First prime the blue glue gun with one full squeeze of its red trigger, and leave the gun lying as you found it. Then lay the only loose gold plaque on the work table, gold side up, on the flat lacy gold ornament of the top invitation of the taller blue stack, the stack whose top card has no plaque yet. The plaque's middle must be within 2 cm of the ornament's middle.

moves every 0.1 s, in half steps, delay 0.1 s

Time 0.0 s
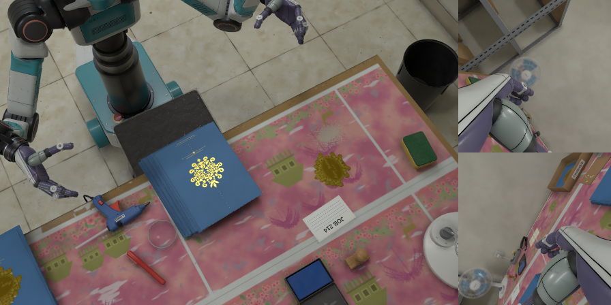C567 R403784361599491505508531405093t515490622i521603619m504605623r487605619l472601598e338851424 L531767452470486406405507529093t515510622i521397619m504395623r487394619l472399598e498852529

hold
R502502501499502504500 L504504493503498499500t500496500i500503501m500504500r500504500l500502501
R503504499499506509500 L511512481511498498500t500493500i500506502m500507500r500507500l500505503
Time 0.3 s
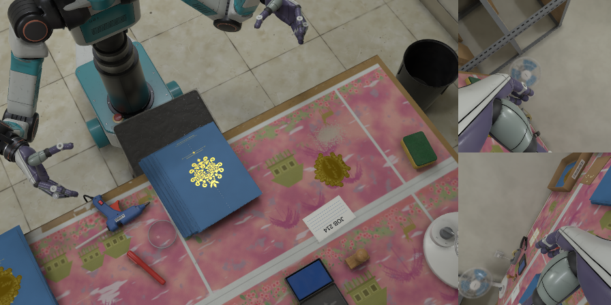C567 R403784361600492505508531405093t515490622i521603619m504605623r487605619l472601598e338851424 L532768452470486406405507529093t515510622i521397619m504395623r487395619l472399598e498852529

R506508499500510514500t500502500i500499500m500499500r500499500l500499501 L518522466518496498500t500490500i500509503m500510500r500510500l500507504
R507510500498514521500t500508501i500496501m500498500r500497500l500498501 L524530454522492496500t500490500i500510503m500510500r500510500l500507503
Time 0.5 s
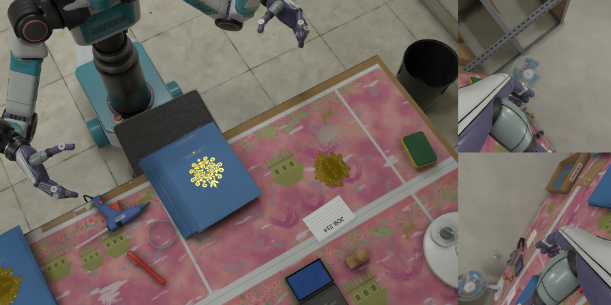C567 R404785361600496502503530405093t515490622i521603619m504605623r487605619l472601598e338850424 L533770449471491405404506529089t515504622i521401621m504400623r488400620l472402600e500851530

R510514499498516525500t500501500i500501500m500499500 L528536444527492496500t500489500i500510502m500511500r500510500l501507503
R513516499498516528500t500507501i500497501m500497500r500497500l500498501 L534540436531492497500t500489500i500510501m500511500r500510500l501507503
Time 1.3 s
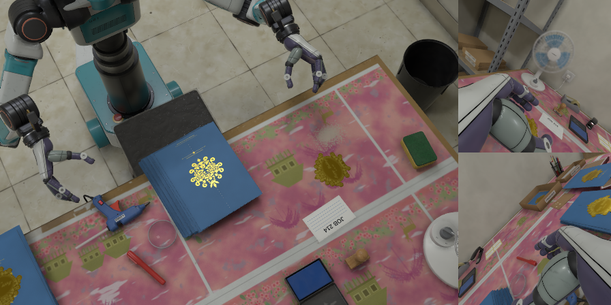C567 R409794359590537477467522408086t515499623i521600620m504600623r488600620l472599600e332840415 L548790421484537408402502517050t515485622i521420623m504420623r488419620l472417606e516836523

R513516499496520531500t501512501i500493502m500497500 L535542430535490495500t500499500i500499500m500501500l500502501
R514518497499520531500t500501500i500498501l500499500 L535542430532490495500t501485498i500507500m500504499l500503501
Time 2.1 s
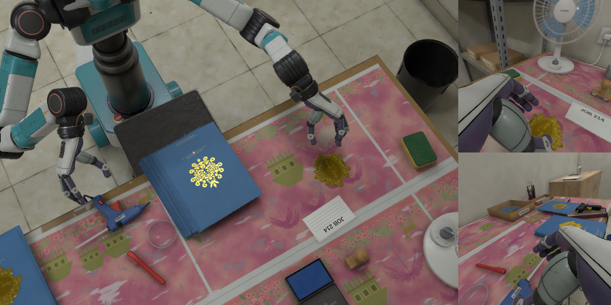C567 R414803357554570453438496422076t515503622i521593622m504595623r488595620l471598600e340825399 L565811391500578437400503504050t515485622i521420623m504420623r488419620l472418606e522821492

R517566490499512519500i500501500l500498501e492456480 L531542429531490494500
R516562491499510516500l501497501e496456481 L528538437527492496500
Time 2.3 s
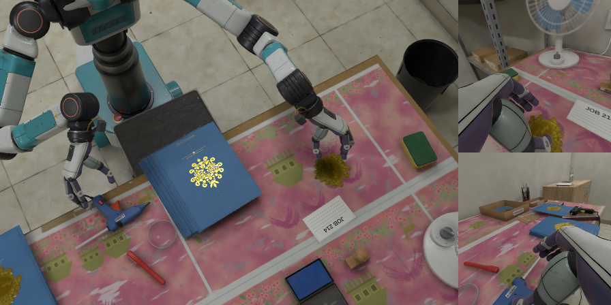C567 R415811356546574450434490425077t515501622i521593622m504594623r488595620l471597601e339819396 L569817384504585448400505501050t515485622i521420623m504420623r488419620l472418606e520816482

R509550494500508514500e500458483 L520528449522494496500
R504538493502506511500e503464485 L514522461517496497500
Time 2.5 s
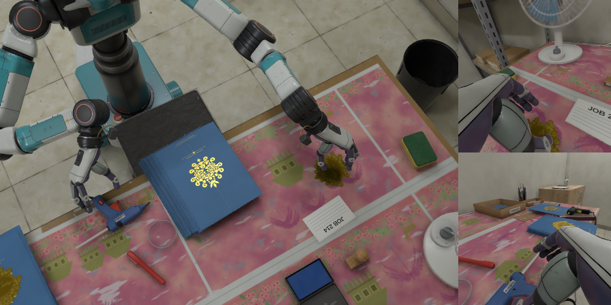C567 R416817355539576448432485428078t515501622i521594622m504594623r488595620l472594602e338815394 L572821378506590457400506499050t515485622i521420623m504420623r488419620l472418606e517811473

R502522497501504506500l500498501e504478491 L508512477509496497500
R502508501501500503500e501490496 L502504489
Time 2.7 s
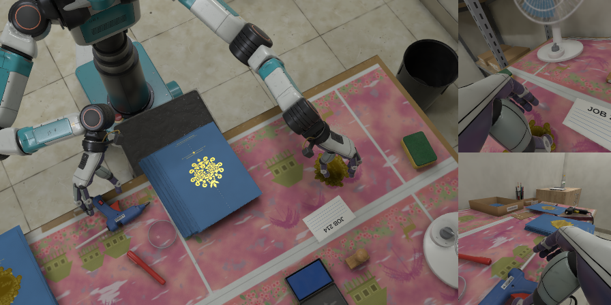C567 R417821354535577447431483430078t515501622i521594622m504594623r488595620l472594602e339810392 L574823375508592462400507497050t515485622i521420623m504420623r488419620l472418606e514806467

L498498496
Rl500501500
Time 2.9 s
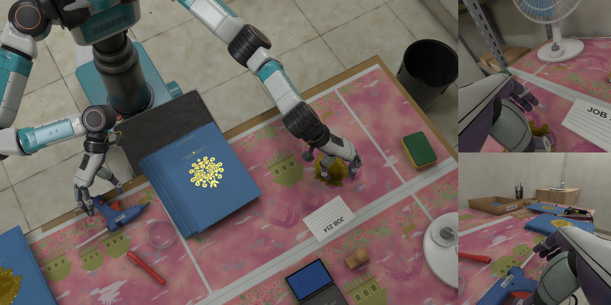C567 R417822354535578447431483430078t515501622i521594622m504594623r488595620l472592603e339809391 L574823374509592463400508497050t515485622i521420623m504420623r488419620l472418606e513805464

hold
Rl500502499
Rl500501500
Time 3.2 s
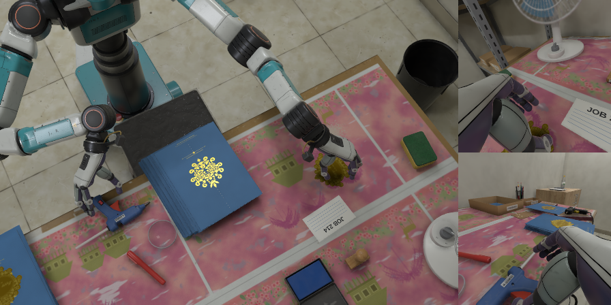C567 R417821354535578447431483429078t515501622i521594622m504594623r488595620l472594602e339809391 L574823374509592463400508497050t515485622i521420623m504420623r488419620l472418606e513805464

L499498502
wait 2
R500500500r500501500 L500500500
R501514498t500503500i500499500r500499500 L504508493
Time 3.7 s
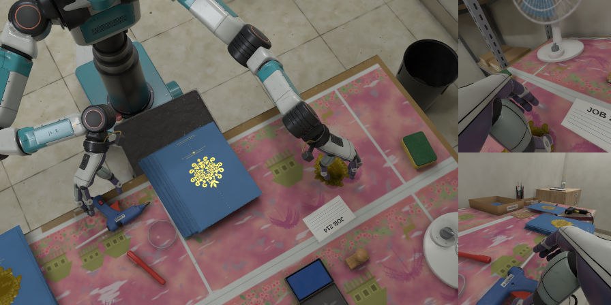C567 R417821354535578447431483429078t515501622i521594622m504594623r488595620l472594602e339809391 L574823374509592462400508497050t515485622i521420623m504420623r488419620l472418606e513805465

R502528497t500507500i500496501m500498500r500498500l500499500 L508518484
R503536495t500501500i500501500m499500500e498508503 L511528476500498500500
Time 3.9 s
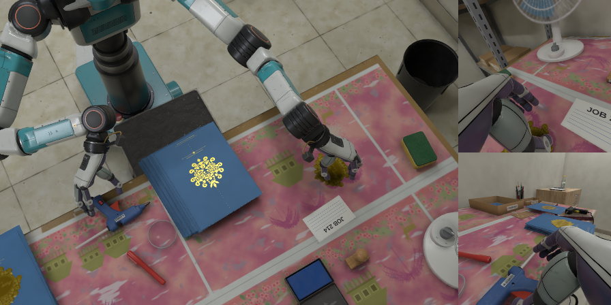C567 R417823354535578447431483429077t515501622i521593622m504594623r488595620l472594602e339810392 L575824373509592462400508497050t515485622i521420623m504420623r488419620l472418606e513804464

R503534495t500503500i500499500m500498500 L510534475
R503530495t500501500 L506536484500498500500
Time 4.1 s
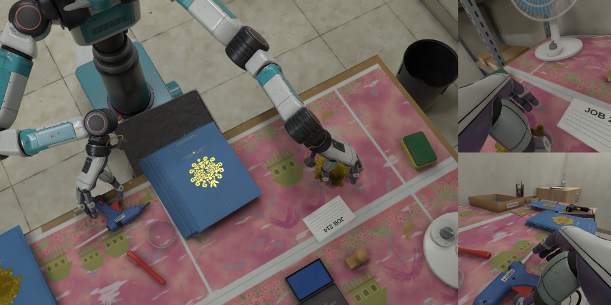C567 R417827353535578447431483429072t515505622i521592622m504593623r488594620l472593602e339811392 L576827371509592463400508496050t515485622i521420623m504420623r488419620l472418606e511803461

R502528497t500499500i500499500m501500500r500499500l500505498 L504532493
R503520499m500499500l500497501 L501524498
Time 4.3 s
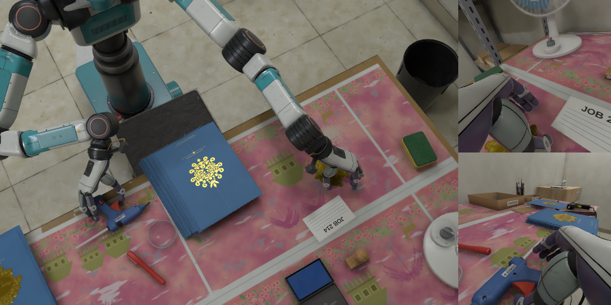C567 R418830352535578447431483429071t515505622i521591622m504592623r488593620l472593602e338812392 L577831369509592463400508496050t515485622i521420623m504420623r488419620l472418606e509801458

R501514498i500501500m500499500l500496502 L499516502
Rm499500500l500497502 L497508501
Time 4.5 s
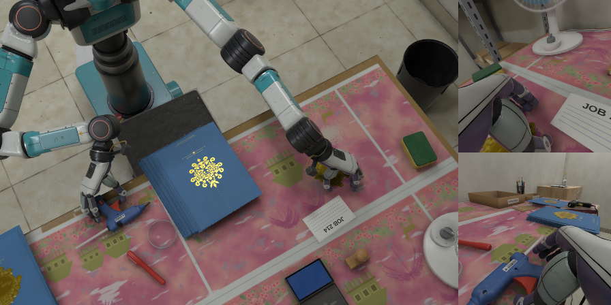C567 R418833352535578447432483429072t515504622i521591622m504592623r488593620l472595602e339813393 L577834369509592463400508495050t515485622i521420623m504420623r488419620l472418606e508802458

Rt499499500l500501500 L498508499
R500502500
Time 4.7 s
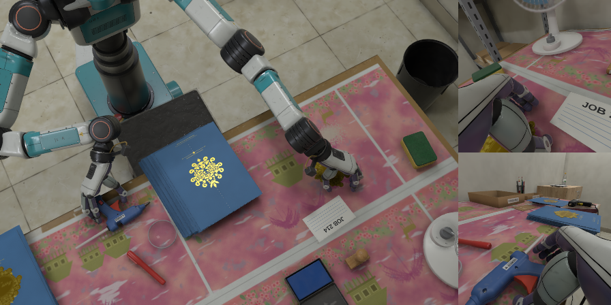C567 R418833352535577447431483429073t516504622i521592622m504592623r488593620l472591603e339814393 L577834369509592463400508495050t515485622i521420623m504420623r488419620l472418606e508802458

Rt499501500i500494501m500498500r500499500l500499500
R500502500t499504500i500491501m501495500r500496500l500496501 Lr500502500
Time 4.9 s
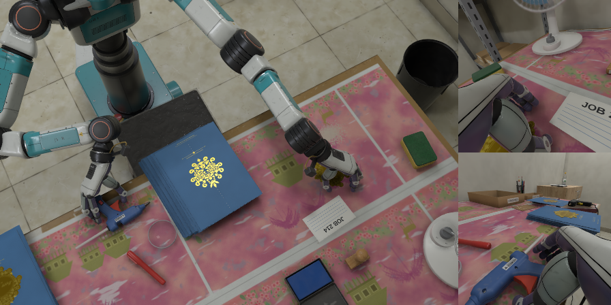C567 R418833352535577447431483429074t516504622i521592622m503592623r488593620l472592603e338814393 L577834369510592463400508495049t515485622i521420623m504420623r488418620l472418606e508802458

Rr500496500l500498501
Rt498504500i500496500m500495500r500496500l500501500 Lt500501500
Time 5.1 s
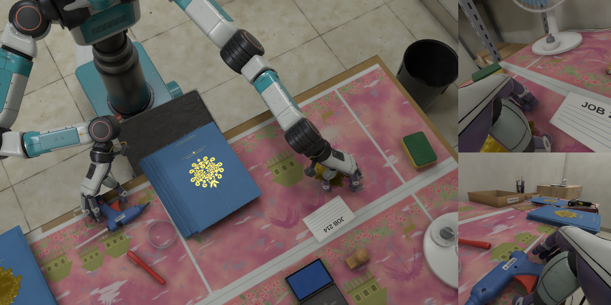C567 R418834352535578447431483429069t517504622i521587623m504590623r488591620l472590604e338814393 L577834369510592463400508495049t515484622i521420623m504420623r488418620l472418606e508802458

Rt498503500i500497500m500495500r500496500l500501500 L500508500
R500500500t498503500i500497500m500495500r500496500l500497501 Lr499502500
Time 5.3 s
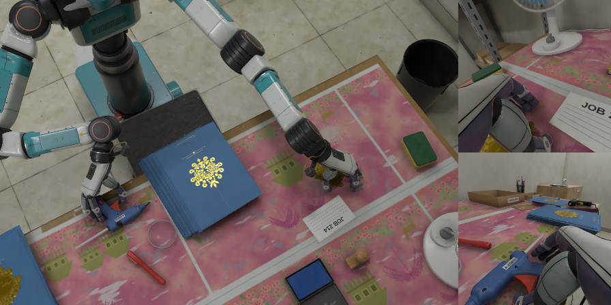C567 R418834352535578447431483429064t517506622i521583623m504587623r488589620l472590604e338814393 L577834368509592463400508495050t515485622i521420623m504420623r488419619l472418606e508802458

R503500499t498503500i500496500m500495500r500496500 Lr499503500
Rt498504500m500495500r500496500l500497501 L500508500r499504500
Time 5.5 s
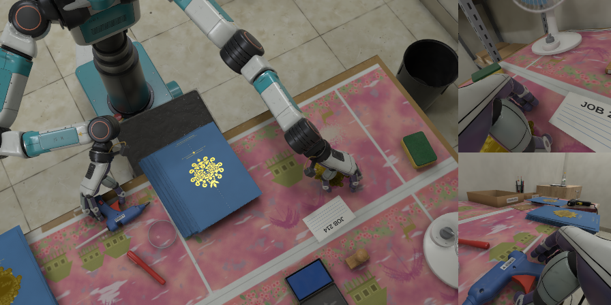C567 R418834352535578447431483429060t517508622i521581623m504584623r488586620l472590604e338814393 L577834368510592463400509496049t515484622i521420623m504420623r488418619l472418606e508802458

Rt499504500i500497500m500495500r500495500l501498501 L499508502t500501500
R501500498t499501500i500496500m500495500r500495500
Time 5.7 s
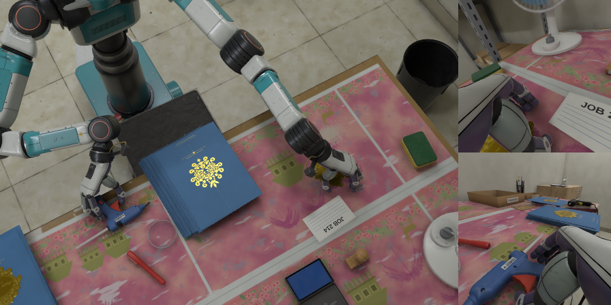C567 R418834352535578447431483429055t516509622i521579623m504580623r488583620l472587605e338814393 L577834368510592463400509496050t515485622i521420623m504420623r487418619l472418606e508802458

R501500498t499499500i500496500m500495500r500495500l500497501 Lr500504500
Ri500494500m500495500r500495500l500496501
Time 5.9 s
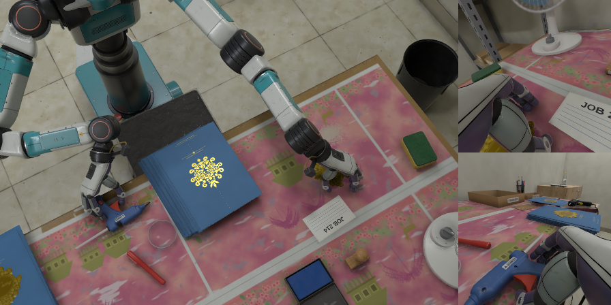C567 R418834352535578447431483429052t516510622i521577623m504577623r488581620l472586605e338814393 L577834368510592463400509496050t515485622i521420623m504420623r487418619l472418606e508802458

Ri500493500m500495500r499495500l500496501 Lt499501500
Ri500495500m500499500r499495500l500496501
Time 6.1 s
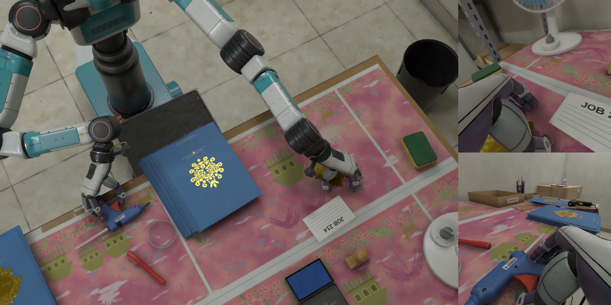C567 R418834352535578447431483429050t516510622i521575623m504575623r488578620l472584606e339814393 L577834368510592463400509496050t515485622i521420623m504420623r488419619l472418606e508802458

Rt500516498i500493499m500497499r500492500l500494501 Lr499504500
Rt502531493i499487497m500494498r500491500l500492501
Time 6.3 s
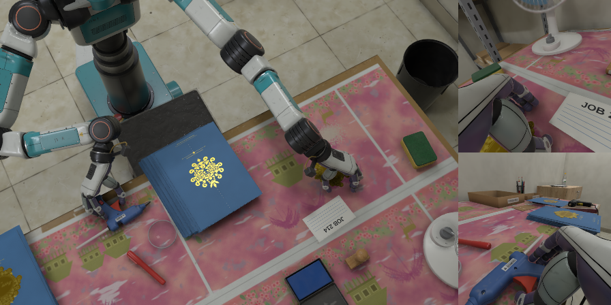C567 R418833352535578447431483429049t516509622i521572623m504573623r488577620l472582606e339814393 L577834368510592463400509496050t516485622i521420623m504420623r488419619l472418606e508802458

Rt503539488i499481495m500490496l500490501
Rt503531490i499481495m500489496r499492499 Lt499500500r499504500
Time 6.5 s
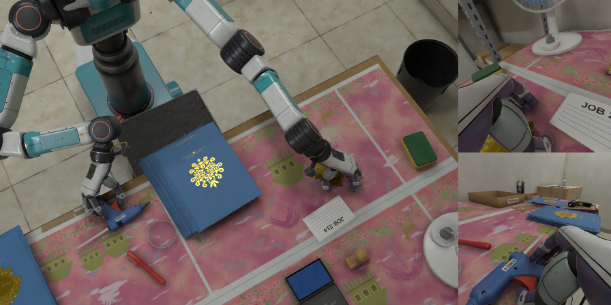C567 R418833352534578447431482429039t515517622i521570623m504572623r488575620l472577607e339814393 L577834368510592463400509496050t515485622i521420623m504420623r488419619l472418606e508802458

Rt504527491i499476494m501485496r499490499l500493500
Rt504528490i499475493m501484496r500487498l501498500
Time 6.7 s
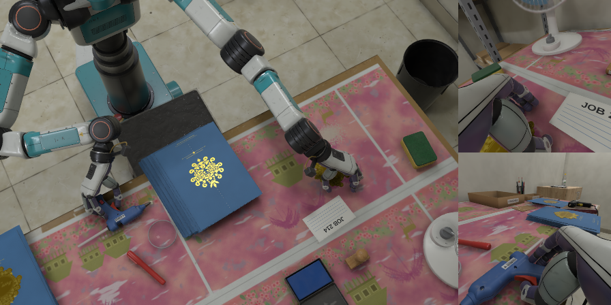C567 R418833352534577447431482429032t515523621i521570623m504570622r488573620l472571608e339814393 L577834368510592463400509496050t515485622i521420623m504420623r488419619l472418606e508802458

Rt503530489i500475493l501498500 Lt498500500r499505500
Rr500493499l500497500
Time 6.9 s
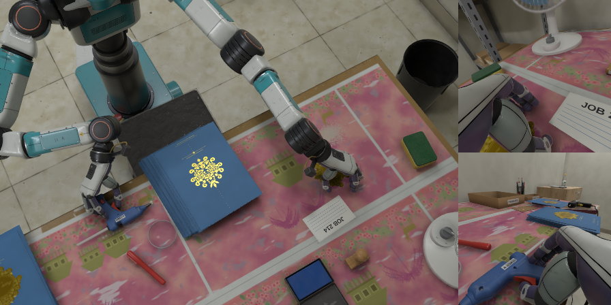C567 R418833352534577447431482429031t516522621i520568623m504568623r488569620l472568608e339814393 L577834368510592463400509496050t515485622i521420623m504420623r488419619l472418606e508802458

Rt503532488i500477494r500495498l500498500
L500508500
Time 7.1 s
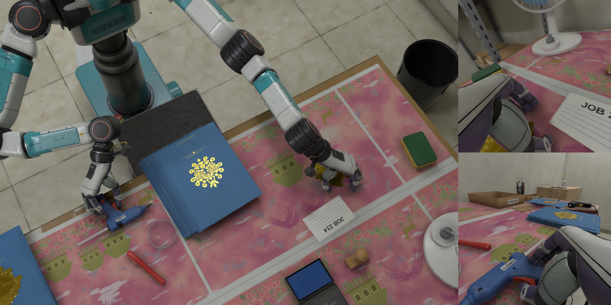C567 R418833352534577447431482429031t516521622i522566623m504568623r488567620l473568608e339813393 L577834368510592463400509496050t515485622i521420623m504420623r488419619l472418606e508802458

Rt503533487i498479494l500498500
Rr500497499 Lt499499500
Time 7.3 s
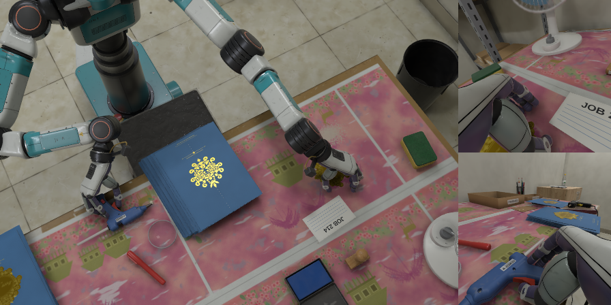C567 R418833352534577447431482430031t516520622i522566623m504567623r488566619l473567608e339814393 L577834368510592463400509496050t515486622i521420623m504420623r487420619l472418606e508802458

Rt502526492i498484496m500491497r500498500l500499500 L498508503
Rt501509498i500495499m500497499r500499500l500501500 L492506516
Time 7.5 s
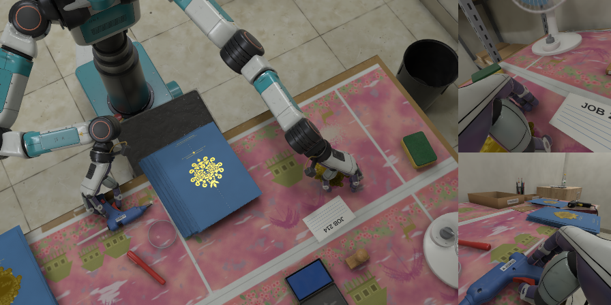C567 R418833352534577447431482430031t516520622i522566623m504567623r488566619l472566608e339814393 L577834368510592463400509496050t514486622i521420623m504420623r487420619l472418606e508802458

Rt500499500i501500500m500501500r500501500 L485504533
Ri501500500l500502500 L479504549t501500500r500502500
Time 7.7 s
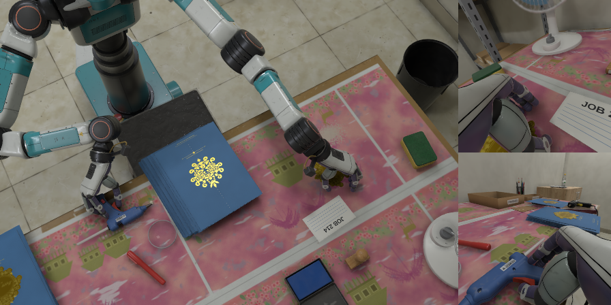C567 R418833352534577447431482430032t516520622i522566623m504567623r488566619l472566608e339814393 L576834369510592463400509496050t514485622i521420623m504420623r487421619l472418606e509804460

Ri500501500m500501500r500501500 L475504563t501500500
Rt499504499r500501500l500502500 L469504575r499500500e532554582
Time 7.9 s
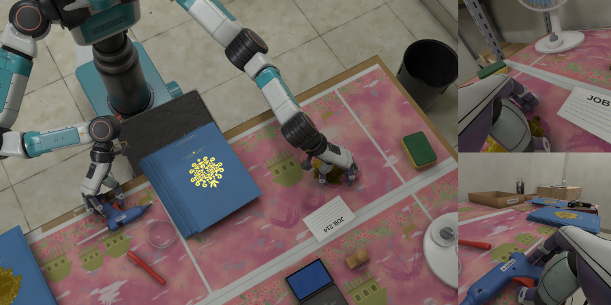C567 R418833352534577447431482429039t517514623i522568623m504569623r489567619l472567608e339814393 L574834374510592463400509496050t514485622i521420623m504420623r487422619l472418606e512811466

Rt498503499i500502500m500502500r500503500l500504500 L465504580r499499500
Rt498501498i500507499m500507499r499507500l500508499 L463504584
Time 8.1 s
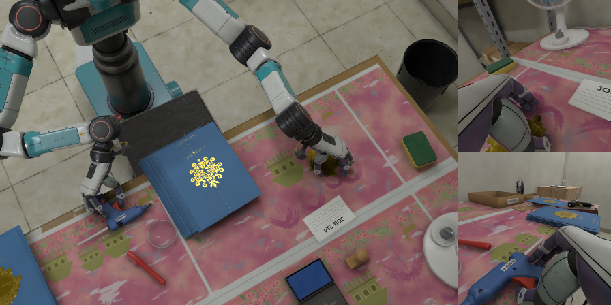C567 R418833352534577447431482429041t517514623i522569623m504570623r489568619l472569608e339814393 L571834382510592462400509495050t515485622i521420623m504420623r488422619l472418606e515817475

Rt497499499i499512499m500511499r499512500l501510499 L463504584r500499500
Rt496496499i499516498m500512499r499515500l501511498 L465504585
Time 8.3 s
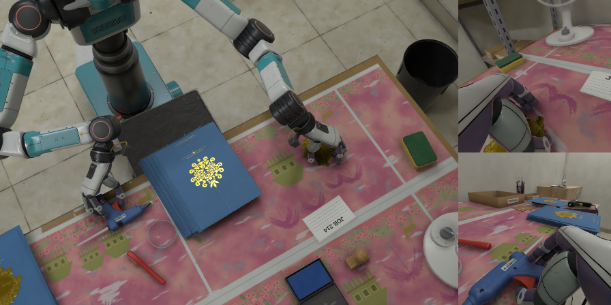C567 R418833352535577447431482429044t517513622i522572623m504573623r489571619l472573608e339814393 L567834391510592462401509495050t515485622i521420623m504420623r487421619l472418606e518822483

Rt496493499i498516499m500510500r499518499l501512497 L465504585e516522581
Rt497489499i499510500m500509500r499515499l500514495 L463502584r499500500e514514579
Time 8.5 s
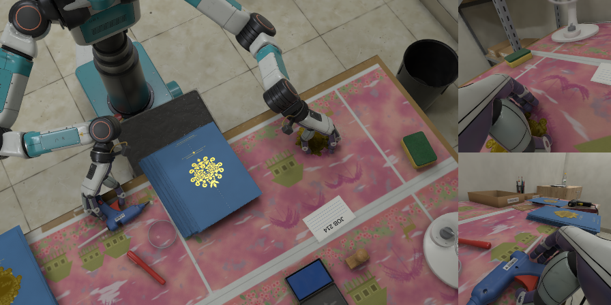C567 R418834352535578447431483429055t516511622i522581622m504581622r488580619l473581607e339814393 L563834400510592462401509495049t515485622i521420623m504420623r488420619l472418606e519825492

Rt497487499m500508500r500508500l499509497 L464504582r499500500e511512577
Rt498489500i500501500r500502501l499503499 L467504574
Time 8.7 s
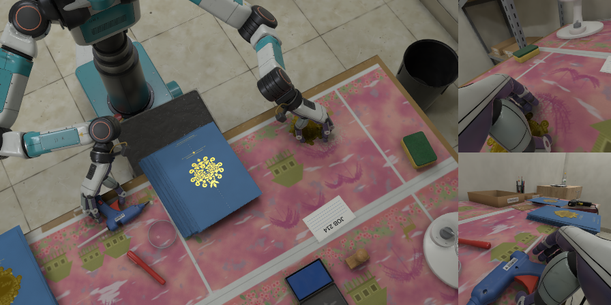C567 R418834352535578447431483429067t515507621i521591622m504587623r487591619l473590604e338814393 L559834408510592462400509495049t515485622i521420623m504420623r488420619l472418606e521827501

Rt498492500r500499501 L471504565
L477502552
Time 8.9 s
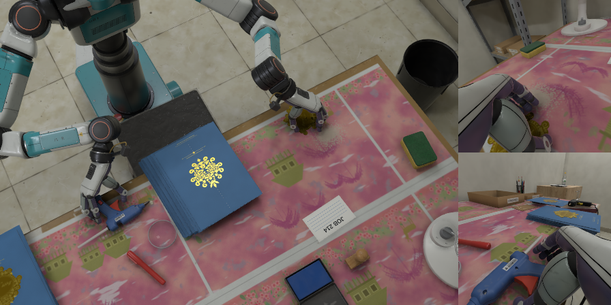C567 R418833352535577447431483429076t515501621i521592622m504591622r487594619l472593603e338814393 L556834416510592462400509495049t515485622i521420623m504420623r488419619l472418606e522828509

Rr500499500 L483502539
Rt497497500 L490502522
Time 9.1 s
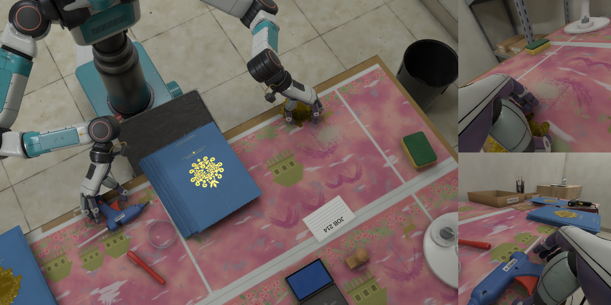C567 R418833352535577447431483429078t515499621i521592622m504592622r487593619l472593603e338814393 L553834422510592462400509496049t515485622i521420623m504420623r488419619l472418606e522828514

hold
Rt497498500 L499504502
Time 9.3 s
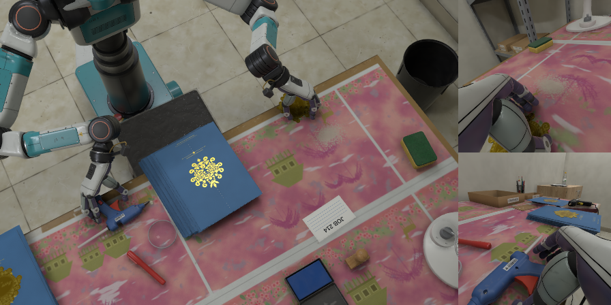C567 R418833352535577447431483429079t515498621i521592622m504592622r487593619l472593603e338814393 L552834425510592462400508495050t515485622i521420623m504420623r488419619l472418606e522829517

Rt497499500 L498504499
R500502500t498500501i500501500m500501501r500501500l500501500
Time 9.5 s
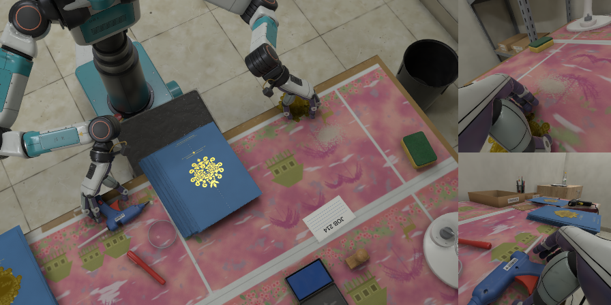C567 R418833352535577447431483429079t515498622i521592622m504592622r487593619l472593603e338814393 L552834425510592462400508495050t515485622i521420623m504420623r488419619l472418606e522828517

R500490500t499501501 L496504502
R500476500t499504500i500499500m500499500 L496504507t500502500i500498500m500498500r499499501l500499500
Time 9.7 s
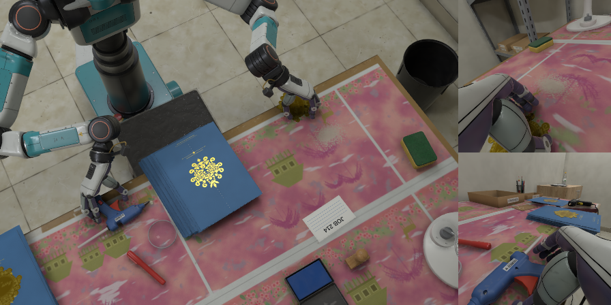C567 R418833352535577447431483429079t515498622i521592622m504592623r487593619l472593603e338814393 L552834425510592463400508495050t515485622i521420623m504420623r487419619l472418606e522828517

R498454503i500499500m500499500 L497502508l500498500
R496438509i500501500m500501500r500501500e503470488 L497502508t500502500m500498500
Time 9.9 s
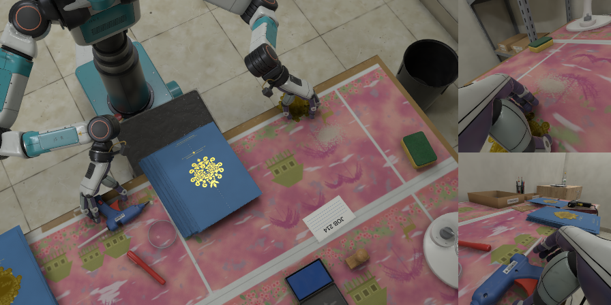C567 R418831352535578448431483429078t514499622i521592622m504593623r487593619l472593603e339813393 L552834425510592463400509496050t515485622i521420623m504420623r488418619l472418606e522829517

R493430514i500502500m500502500l500501500e500446483 L498494506t500504500i500496500m500496500r499497500l500496499
R489430517t500499500e490410479 L499486504r499496500l500497499
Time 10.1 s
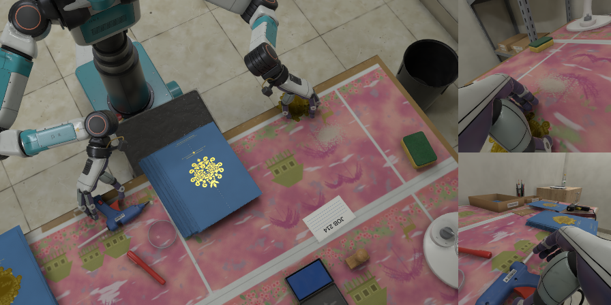C567 R418825353535578447431483429075t515502622i521592622m504592623r487593619l472593603e339810392 L551834426509592463400508496053t515486622i521418623m504419623r487417620l472416606e522828518

R477432513e476402486 L494476516498504492500
R461430508i500501500e464424500 L484468538497510479500t499500500m500501500r501499500
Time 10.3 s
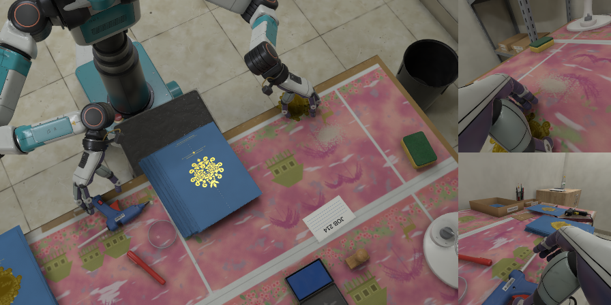C567 R417817355535577447431483429077t515502622i521593622m504594623r487594619l472594602e338801389 L551833426509592463400508496058t515489622i521416623m504416623r487415620l472414605e522828518

R448430501e453450512 L484474552497514472500t500496500i500503500m500504500r501504499l500503501
R442430497e443462520 L491486549497514469500t500492500i500507500m500508500r501507499l500506502
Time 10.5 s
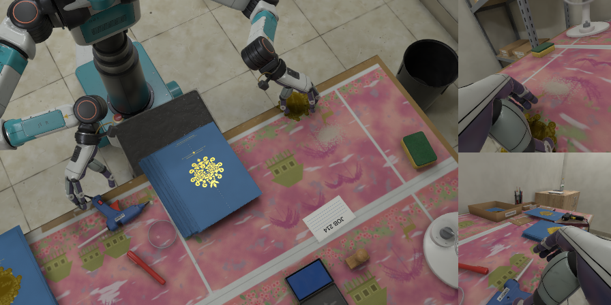C567 R413810355535577447431483429077t514501622i521593622m504594623r487594619l472594602e334792389 L550830430515591461401515499059t515489622i521415623m504416623r487414620l472413605e523826523

R441438494e447466525 L498496547496516471500t500490500i500510500m500510500r500510500l500508502
R447446493 L500500550496516471500t500492500i500511500m500510500r500511500l500509502
